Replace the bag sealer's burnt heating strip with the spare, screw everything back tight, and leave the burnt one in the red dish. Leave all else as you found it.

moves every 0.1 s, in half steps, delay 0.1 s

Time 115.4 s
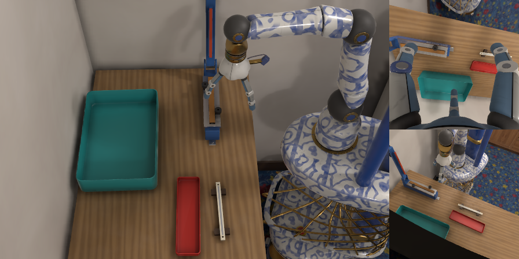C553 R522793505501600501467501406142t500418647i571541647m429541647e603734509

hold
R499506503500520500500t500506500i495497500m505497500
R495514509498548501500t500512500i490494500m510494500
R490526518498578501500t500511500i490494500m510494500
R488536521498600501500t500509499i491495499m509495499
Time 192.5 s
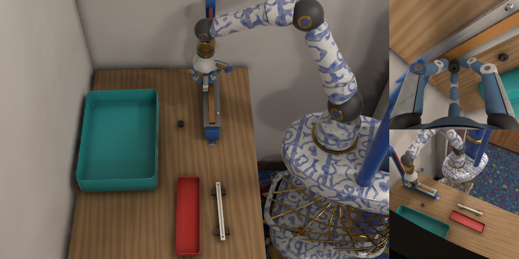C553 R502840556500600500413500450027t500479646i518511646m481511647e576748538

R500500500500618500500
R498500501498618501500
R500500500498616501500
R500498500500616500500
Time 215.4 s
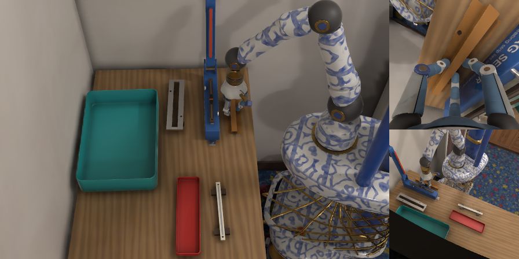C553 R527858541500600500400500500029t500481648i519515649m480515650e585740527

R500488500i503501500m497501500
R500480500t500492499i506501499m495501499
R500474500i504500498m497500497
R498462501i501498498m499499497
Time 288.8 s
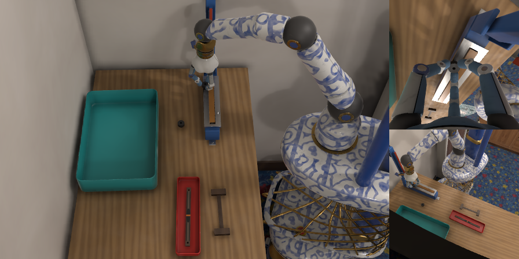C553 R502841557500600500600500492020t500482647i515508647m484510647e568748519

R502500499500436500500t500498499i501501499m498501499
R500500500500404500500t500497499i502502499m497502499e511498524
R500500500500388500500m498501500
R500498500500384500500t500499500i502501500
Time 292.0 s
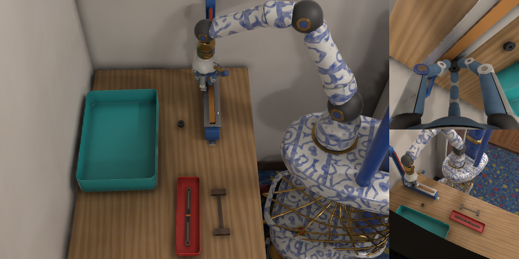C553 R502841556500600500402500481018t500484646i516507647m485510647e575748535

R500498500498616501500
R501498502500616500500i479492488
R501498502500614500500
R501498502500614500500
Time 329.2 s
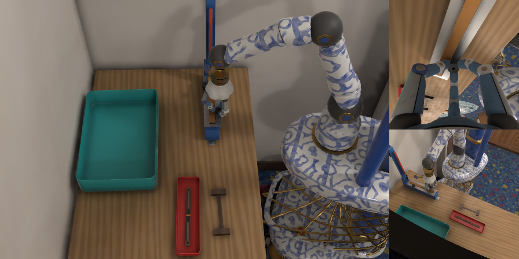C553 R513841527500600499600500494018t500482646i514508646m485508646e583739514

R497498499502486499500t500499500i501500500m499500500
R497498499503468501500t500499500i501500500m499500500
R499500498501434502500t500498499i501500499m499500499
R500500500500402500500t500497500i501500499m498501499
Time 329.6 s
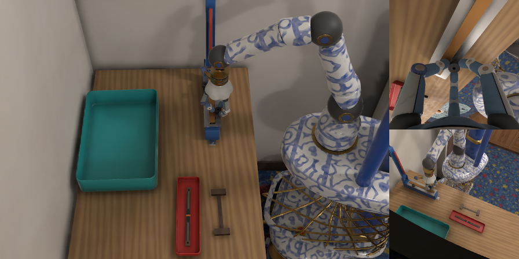C553 R513841526500600500599500510022t500481646i517510647m483509647e583740514

R500500500500386500500
R500500500500382500500t500499500m499501500
R500500500500382500500t500501500
R498500501501382502500
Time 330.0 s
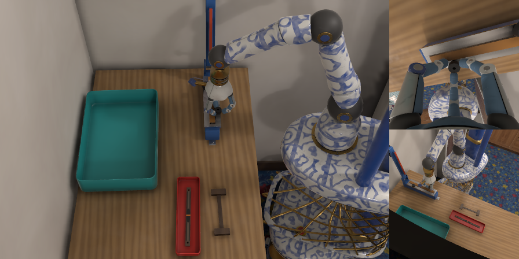C553 R513841526500600500561500579026t500478646i517510646m482510646e584740515

R499500503501382502500i502501500m499501500
R501498502502384499500t500499500
R500500500502382499500
R500500500500382500500
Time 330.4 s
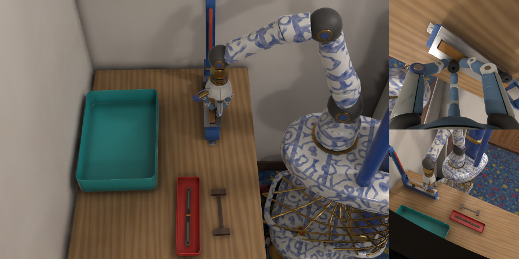C553 R512841527500600500481500598027t500479646i519511646m481511646e584740517

R502500499500382500500
R500498500500384500500
R500498500500382500500t500499501
R501500502500382500500
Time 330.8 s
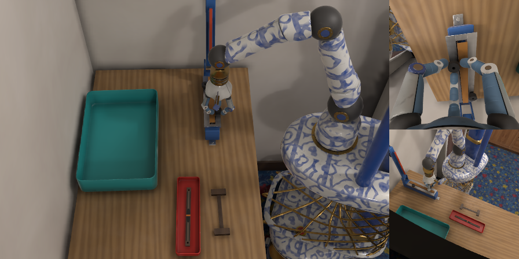C553 R512841527500600500414500551028t500478646i519511646m481511646e584740520

R501500502501384502500
R500500500501382502500
R500500500502382499500e502502519
R502500499502382499500
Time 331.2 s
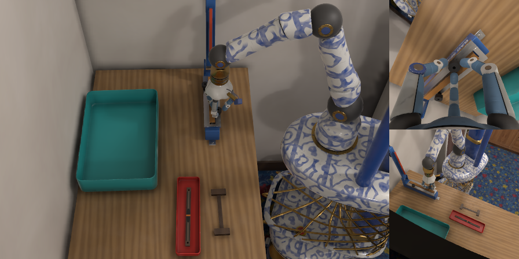C553 R513841527500600500405500469029t500477647i519511646m481511646e585740522

R501500502500382500500
R500500500500384500500
R500500500500384500500
R500498500501382502500
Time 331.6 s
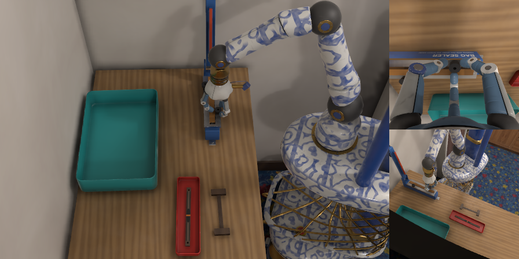C553 R513841527500600500460500408029t500477647i519511646m481511646e585741526

R500498500501382502500
R500500500501384502500
R500500500502382499500
R500500500502384499500e501508530
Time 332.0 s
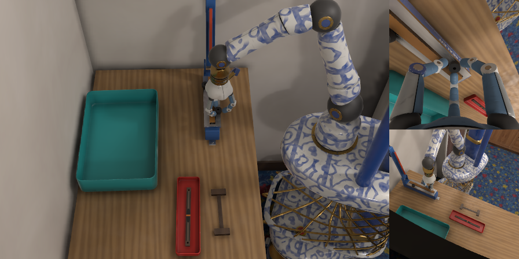C553 R513841527500600500532500405029t500477647i519511646m481511646e585741529

R499500498500382500500
R500500500500382500500
R500500500501382502500
R500500500500392500500e501522559
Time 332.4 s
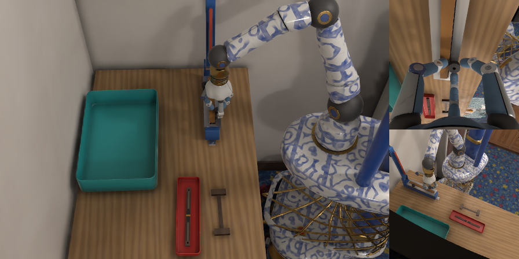C553 R512841527500600500596500472029t500477647i519511646m481511646e585743536

R500500500500430500500
hold
hold
hold
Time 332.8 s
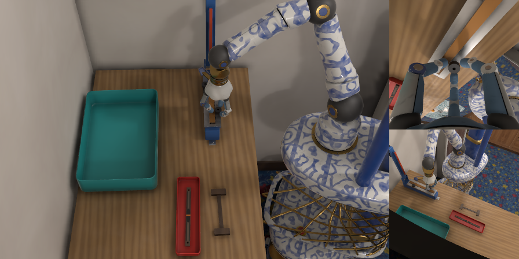C553 R512841527500600500599500513029t500477647i519511646m481511646e585746544

Rt500503500i498499500m502499500e501506511
Rt500505500i496498500m504498500
Rt500505500
R502500499500502500500t500505500i496498500m504498500
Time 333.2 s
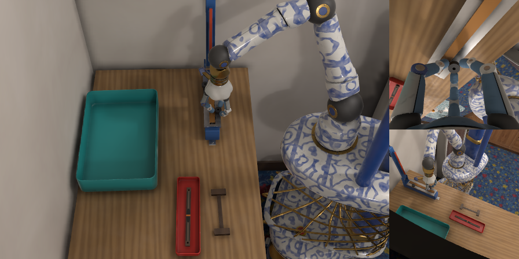C553 R512841527500600500599500513023t500481647i517510646m483510647e585747545

R502500499500514500500t500501500i498499500m499500500
R500500500500532500500t500506497i493496497m507496497
R500500500500566500500t500512494i486493492m514492492
R500500500500598500500m513492493
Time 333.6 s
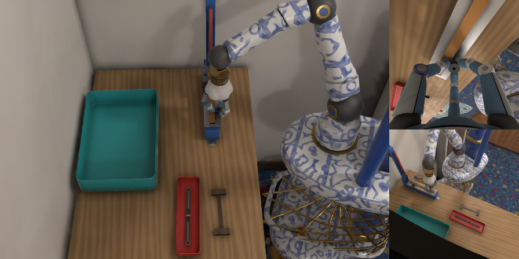C553 R512841527500600500600500497020t500483647i516508647m484510646e585746544

R502498499498614501500i486494493m513491493
R502498499498616501500t500512494i484493491m515490491
R500498500499616498500t500513493i482492490m516489490
R500498500499616498500t500514493i481492490m517489490
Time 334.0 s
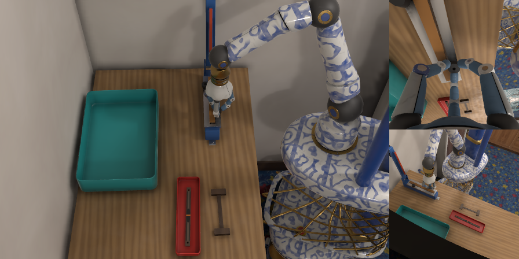C553 R513841527500600500567500426018t500484646i515507646m485509646e586743536

R500498500500618500500
R500496500500618500500
R500496500500618500500
R498498501498618501500
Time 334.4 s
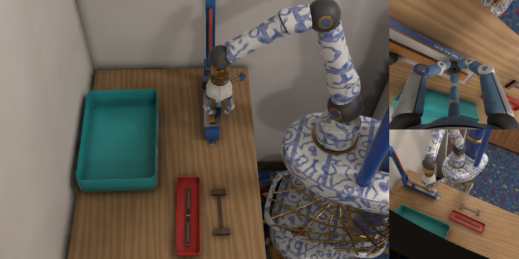C553 R513841527500600500488500401018t500484646i515508646m485509646e585741530

R498498501498616501500
R498496501499618498500
R498496501499618498500
R498498501500618500500i480493489m516488490e500498491
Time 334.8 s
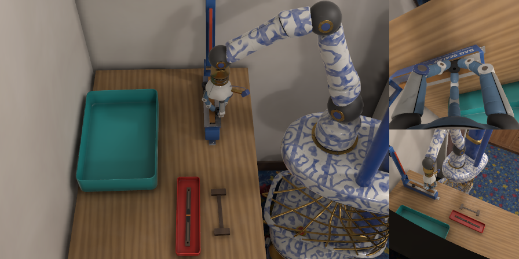C553 R513841526500600500418500443018t500484646i515507646m485510646e585740526

R498498501500618500500
R499496503500618500500
R499496503500618500500
R499496503498618501500
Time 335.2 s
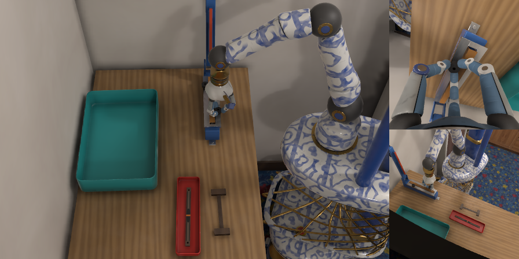C553 R513841526500600500403500524018t500484646i515508646m485509646e584740523

R499496503498618501500
R499496503500618500500
R499496503500618500500
R499496503500618500500
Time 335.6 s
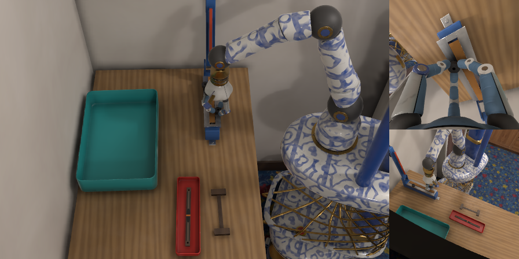C553 R512841526500600500444500583018t500483646i515508646m485509646e584740520

R501496502500616500500
R501496502500616500500
R501496502498618501500
R501496502498620501500
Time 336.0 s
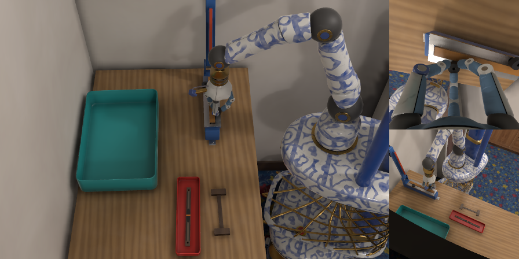C553 R512841526500600500535500594018t500483646i514508646m484508646e584740518

R503496501499618498500
R502496499499614498500
R502496499500604500500
R502496499500590500500i482493489m518490489
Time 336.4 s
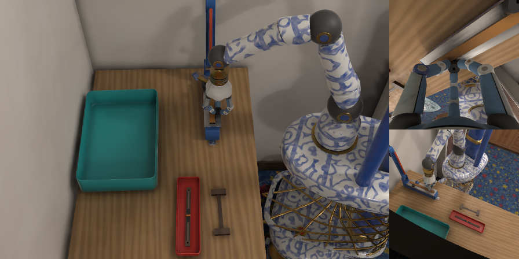C553 R512841527500600500593500537018t500484646i514508646m484508646e583740515

R501496497500576500500
R501496497500546500500
hold
hold
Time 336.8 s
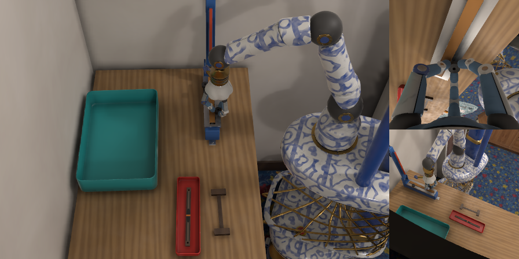C553 R513841527500600500600500494018t500484646i515508646m485509646e583740514

Ri482493490m517489490
Rt500506497i491497496m508495496
R502496499500496500500t500499500i500500501m500500501
R502496499500484500500i501500500m499501500
R500496500500468500500t500499500i501501500m499501500
R500498500500436500500t500499499i501501499m498501499
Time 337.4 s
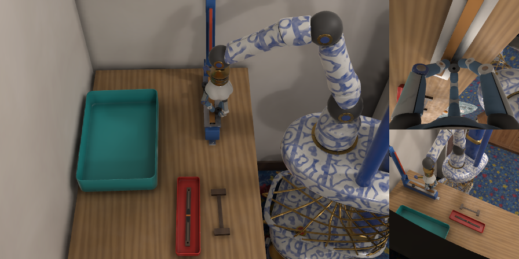C553 R513841526500600500600500498021t500482647i517508647m483510647e583739514

R500500500500408500500t500498499i502501499m498501499
R500500500500392500500
R500500500500390500500t500498500i501501500
R500500500501390502500m499500501
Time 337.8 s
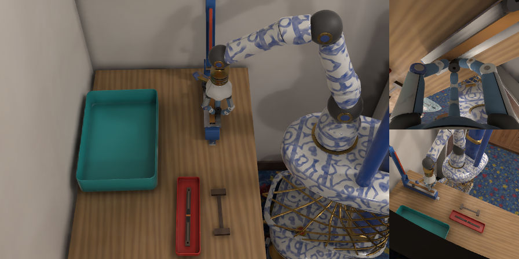C553 R513841526500600500585500553025t500480646i518510646m482511646e583739515

R501500502501390502500t500499501i501501501
R501498502503388501500
R500500500502388499500
R500500500500390500500
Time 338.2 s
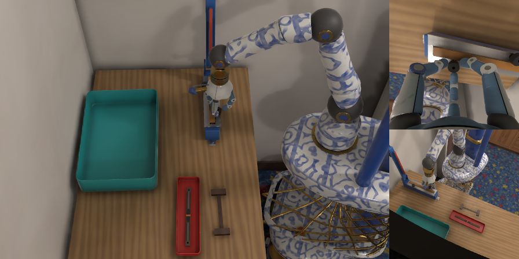C553 R513841527500600500521500598028t500478647i519511647m480511647e584739517

R500500500500390500500
R500498500500390500500t500499500
R500500500500398500500
R501500502500434500500
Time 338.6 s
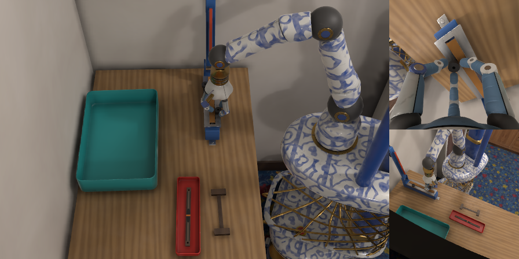C553 R513841526500600500445500583028t500478647i519511647m481511647e584740519

R500500500500474500500
hold
hold
Rt500503500i497499500m503499500
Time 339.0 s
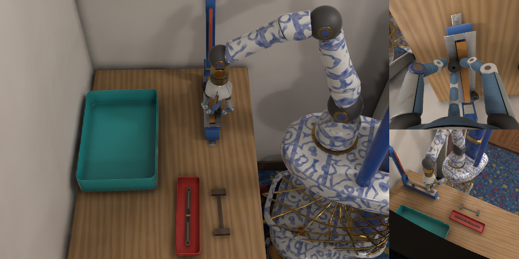C553 R512841526500600500423500564029t500477647i519511647m481511647e584740520

R501498497t500505500i495498500m505498500
Rt500505500i495497500m505498500
R502500499500502500500t500506500i495497500m505497500
R500500500500514500500t500502499i498499499m502498499
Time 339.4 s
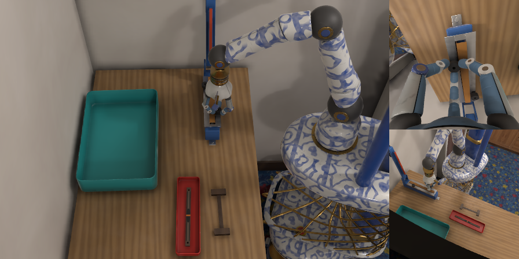C553 R513841526500600500423500564021t500481647i516509647m484510647e584740520

R500500500500530500500t500507497i491495495m509494495
R498500501500562500500t500512493i484491490m516490490
R501500502500592500500t500515492i480490488m519488488
R501498502500608500500
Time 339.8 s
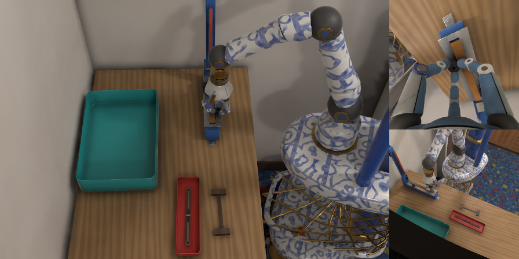C553 R512841526500600500447500585018t500483646i515507646m485510646e584740519

R499498503500612500500i480493489m517487489
R499498503500610500500i479494489
R501498502500612500500t500512494i481495490m514487490
R500498500498612501500t500511495i482497492m513488492
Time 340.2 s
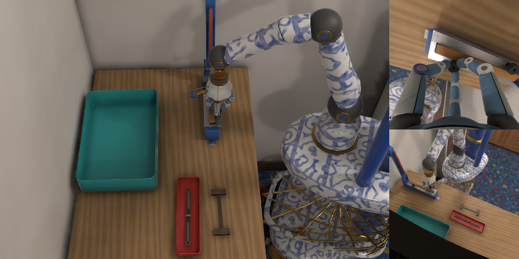C553 R513841526500600500523500597018t500483646i516506646m486510646e584740517

R500498500498612501500t500510495i483499492m511488492
R500498500500610500500t500512494i480499491m512485491
R500498500500606500500t500513494i477499490m513482490
R500498500500584500500t500514493i476499489m513480489
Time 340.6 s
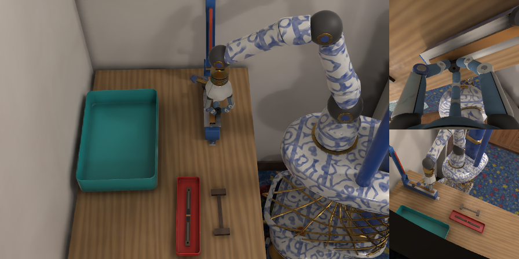C553 R512841526500600500585500552018t500483646i516504646m488513646e583739515

R500500500500488500500m511478489
Ri480500490m510476489
hold
hold
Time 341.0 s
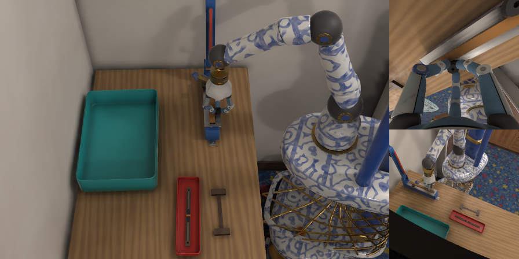C553 R512841527500600500588500548017t500483646i512506645m486513646e583740514

Ri483499492m513477488
Rt500512495i488496494m512482491
R503500492t500505498i495499498m505493497
R504500489499496498500t500499500i501500500m499500500
R504500489499484498500i500501500
R503500492500470500500t500499499i499501499m497500500
R500500496500438500500t500498500i498501499m497501500
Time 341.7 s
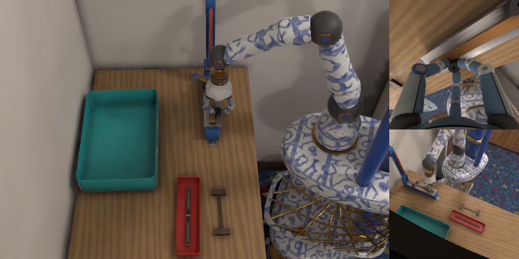C553 R513841526500600500586500551022t500481647i516508647m486514646e583739514

R500500496500406500500t500497500i498500498
R499500498500390500500t500498500i498499498m498501500
R499500498500386500500
R499500498500384500500i497497498
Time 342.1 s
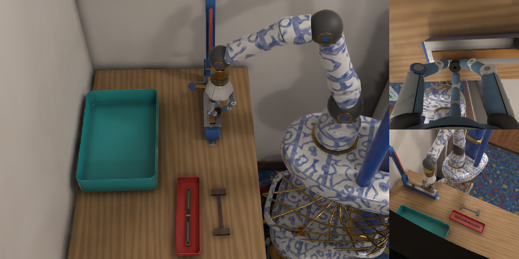C553 R513841526500600500544500590027t500479646i517511646m483515646e584739515

R501500497500386500500i497497498
R501500497500388500500
R502500499500392500500i498496499
R502498499500428500500i498497499
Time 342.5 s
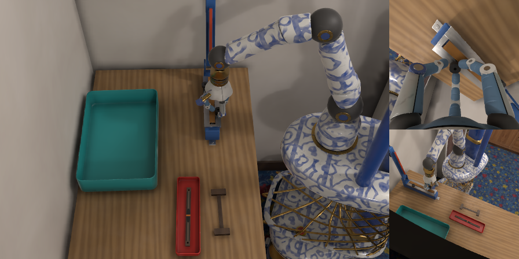C553 R512841526500600500474500597026t500478646i516510645m483515646e584740517

R502498499500470500500
hold
hold
Rt500501500i502501501m500495500
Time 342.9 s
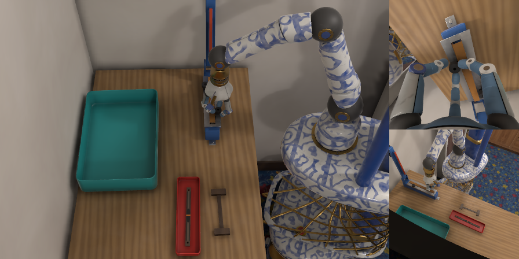C553 R513841526500600500437500577026t500478646i516509645m482515647e584740518

R501500502t500504501i503502502m502494500
Rm499497500
R500500500500502500500t500504500
R499500498500514500500t500506500
R500500500500532500500t500506500
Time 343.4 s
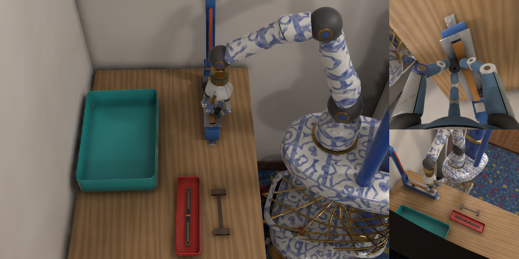C553 R513841526500600500437500578024t500482647i518510647m481512647e584740518

R499500503500568500500t500501499i498499499m502498499
R499500503500600500500t500505497i492496497m508495497
R496500502500618500500t500511494i486492493m514491493
R499500503500622500500t500515492i482490490m518489490
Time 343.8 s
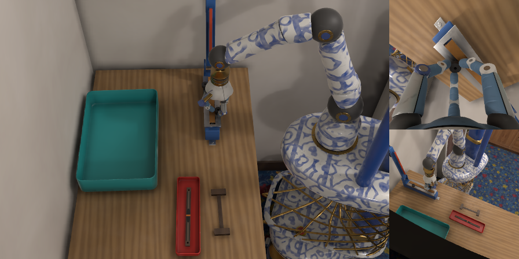C553 R513841526500600500477500597020t500484647i517509646m483510646e584740517

R501498502500622500500t500512494i484495492m514489492
R501498502500622500500t500510495i484501494m509487494
R499498503500622500500t500511494i480504493m508486493
R502500504500622500500t500513493i478505492m509484492
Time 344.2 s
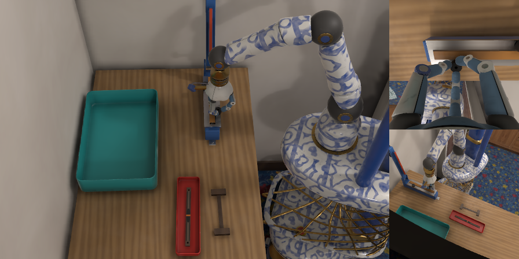C553 R512841525500600500559500581017t500486646i519501645m488512645e583739514

R503502501500624500500t500512494i482507494m507484493
R504506498499616498500t500505497i487502495m507491495
R504508500499576498500t500505497i485502494m508491495
Rt500506497i484504494m509490495
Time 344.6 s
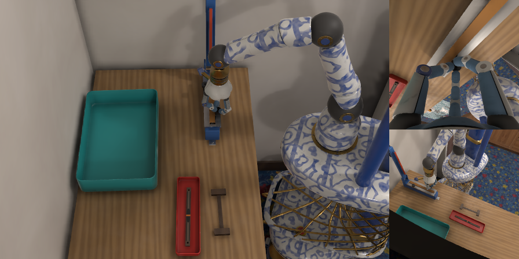C553 R512840526499600500600501508011t500491643i517497644m490511643e583739512

R507506501i483504494m509489494
R500500500500500500500t500507497i482504493m510488494
hold
hold
